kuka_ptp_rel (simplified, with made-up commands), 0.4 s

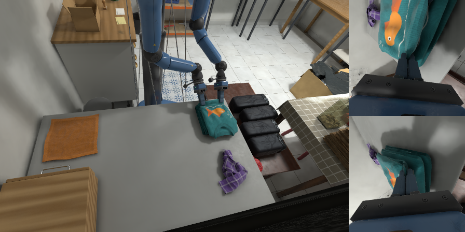R joints -59 -6 74 -52 -75 21, 372 -62 63, 66 -38 -65, -51 40 -76, 7. L joints -11 -10 77 52 -34 31, 449 45 62, 54 -55 -64, -58 32 -75, 7. Torso joints 840. Base. Camera 621 -790 900, -31 51 -81, 77 63 10

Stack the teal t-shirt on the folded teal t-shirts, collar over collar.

R: PTP_REL {A1 -0.67, A2 0.11, A3 -0.34, A4 -0.19, A5 -0.43, A6 0.79}
R: GRIP(20.5)
L: PTP_REL {A1 0.68, A2 -0.31, A3 -0.35, A4 2.36, A5 -0.08, A6 -2.67}
L: GRIP(21.4)
